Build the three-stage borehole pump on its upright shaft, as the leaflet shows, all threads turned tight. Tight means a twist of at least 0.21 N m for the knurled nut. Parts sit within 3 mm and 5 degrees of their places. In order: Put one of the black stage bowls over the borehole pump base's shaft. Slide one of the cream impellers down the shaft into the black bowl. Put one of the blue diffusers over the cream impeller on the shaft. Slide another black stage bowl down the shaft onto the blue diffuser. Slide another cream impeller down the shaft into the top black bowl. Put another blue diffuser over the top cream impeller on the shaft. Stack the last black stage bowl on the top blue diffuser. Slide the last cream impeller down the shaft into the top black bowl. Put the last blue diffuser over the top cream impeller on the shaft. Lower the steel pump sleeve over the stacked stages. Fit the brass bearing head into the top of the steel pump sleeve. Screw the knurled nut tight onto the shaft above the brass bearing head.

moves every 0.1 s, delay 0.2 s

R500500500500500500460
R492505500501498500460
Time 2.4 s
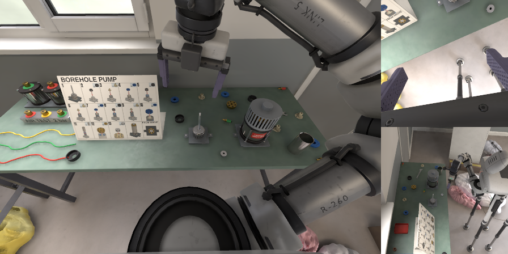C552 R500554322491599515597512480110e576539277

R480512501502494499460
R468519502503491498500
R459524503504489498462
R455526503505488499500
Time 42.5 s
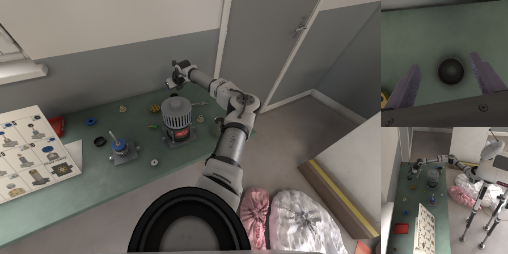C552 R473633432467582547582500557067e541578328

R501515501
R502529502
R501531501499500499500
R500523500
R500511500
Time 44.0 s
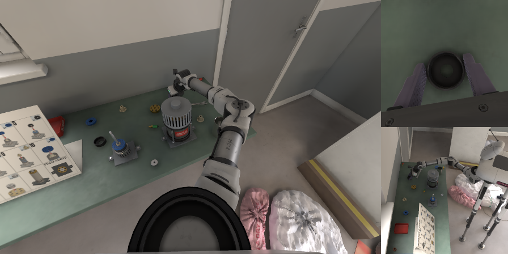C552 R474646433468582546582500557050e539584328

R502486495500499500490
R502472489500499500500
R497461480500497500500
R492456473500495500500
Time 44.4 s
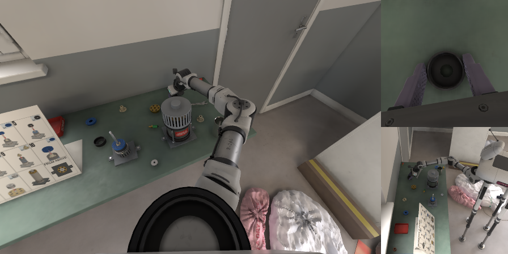C552 R474643432467582546582500558050e540583328

R488456469500494500500
R485457467500493501500
R484458466500493501500
R484460465499493500500
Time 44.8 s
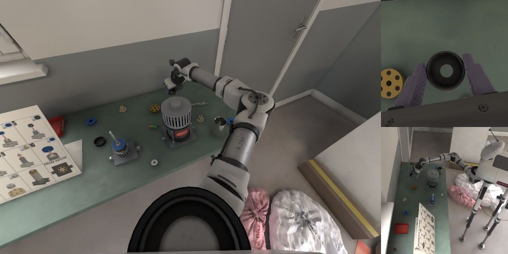C552 R471626421465582545578499563050e548573324

R483464461499493500500
R481469457500493500500
R481475454500493500500
R480480452499493500500
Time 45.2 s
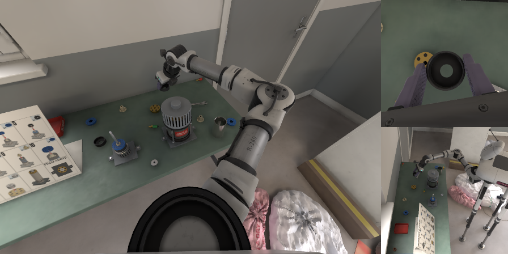C552 R464609406460582541571500570050e553563319

R480487450499493500500
R480492448500493501500
R480496448500493501500
R481498448499493500500
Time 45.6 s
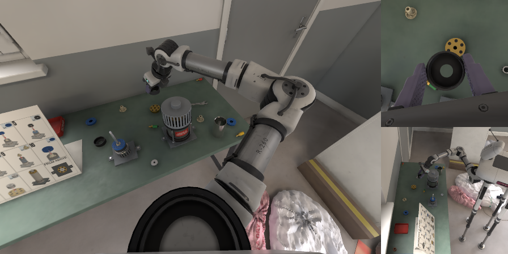C552 R456600385457582537564499577050e557556314

R480500448499493500500
R480500447500493500500
R481500447500494500500
R481500448500494500500
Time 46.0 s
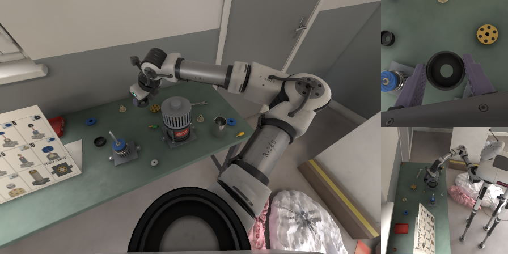C552 R448599362453582532556500583050e560553311

R481500448499493501500
R481500450499493501500
R485500458500495500500
R488500469500496500500
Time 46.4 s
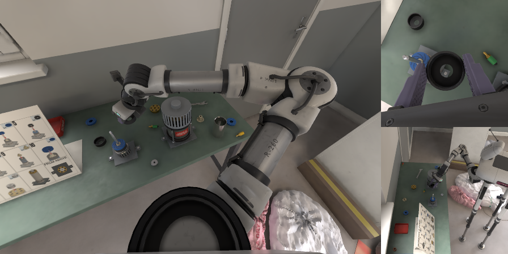C552 R439599339450582528548500588050e558549310

R494500484
R498500495
hold
hold
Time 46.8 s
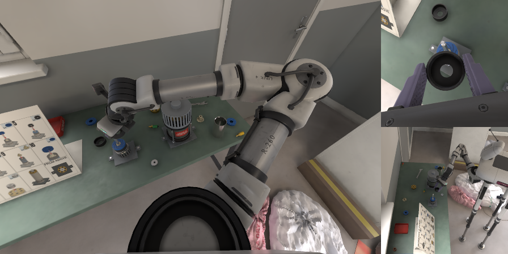C552 R434599326448582525543500590050e555546312

R488501506e488503511
R476502512500500499500e475513525
R474503513499500499500e473513525
R479503510e479506516
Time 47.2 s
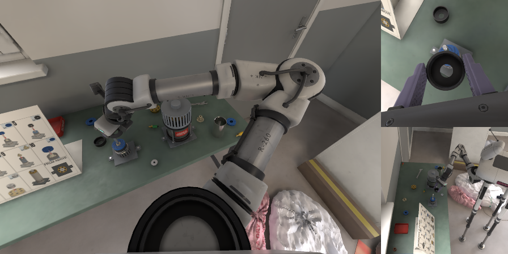C552 R431599327448582524542500591050e553546314

R487503506500500500500
R493507504
R497514502
R499522500
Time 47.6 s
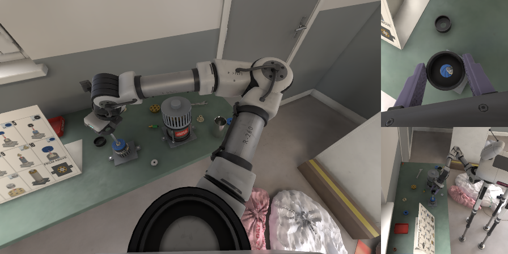C552 R423601331449583523542500591050e544550322

R500533500
R500542500
R500540500
R500532500
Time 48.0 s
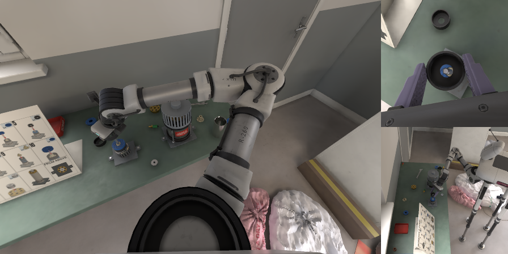C552 R423613331449583523542501591050e543554324

R500521499
R500512499
R500505500
hold
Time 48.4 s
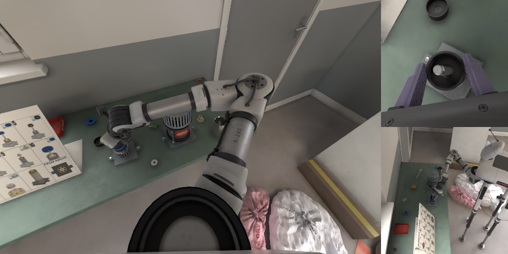C552 R423625331449583523542501591050e542561326

hold
hold
R500500500500500500518
hold
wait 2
